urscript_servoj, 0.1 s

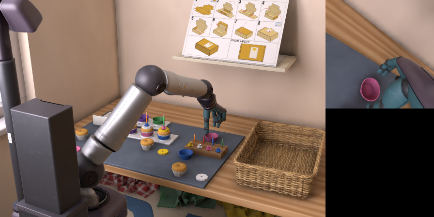R joints 37 41 30 75 -18 32 -3, 686 -164 68, 0 0 -100, 100 -7 0, 69, tips 15 4 125, 24 88 126, 6 89 125, -10 40 66, -21 39 59. Torso joints 521. Camera -892 -821 830, 81 46 -37, 49 -87 -2
servoj([0.6383, 0.7170, 0.5161, 1.3083, -0.3216, 0.5573, -0.0537])
rq_move(72)
set_thumb([0.015, 0.004, 0.125])
set_index([0.024, 0.088, 0.126])
set_middle([0.006, 0.089, 0.125])
set_ring([-0.010, 0.040, 0.066])
set_little([-0.021, 0.039, 0.059])
set_torso([0.521])

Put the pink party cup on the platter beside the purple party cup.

servoj([0.6318, 0.7348, 0.5019, 1.3321, -0.3295, 0.5150, -0.0476])
rq_move(71)
set_index([0.023, 0.088, 0.126])
set_little([-0.022, 0.039, 0.059])
